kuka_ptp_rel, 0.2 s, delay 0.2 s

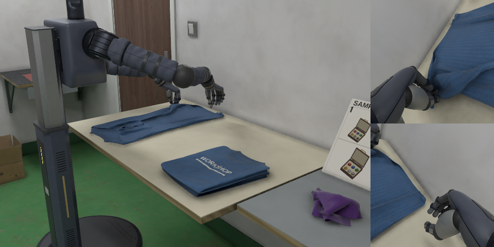R joints 61 42 -77 83 51 -39 26, 656 -180 908, 13 5 -99, 90 41 14, 18, tips 15 30 124, 21 63 125, 4 63 125, -13 64 122, -27 65 109. L joints 48 28 -54 57 66 -41 -20, 676 201 817, 5 -3 -100, -83 55 -5, 0, tips 15 -37 126, 21 -51 126, 4 -51 125, -13 -47 122, -28 -49 110. Torso joints 764. Base. Camera -626 -1734 1489, 55 77 -32, 81 -59 -2

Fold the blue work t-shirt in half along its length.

R: PTP_REL {A1 -0.02, A2 0.08, A3 0.02, A4 0.11, A5 -0.04, A6 0.00, A7 0.05}
R: GRIP(18.0)
L: PTP_REL {A1 0.53, A2 0.21, A3 0.05, A4 0.83, A5 -0.45, A6 -0.84, A7 0.93}
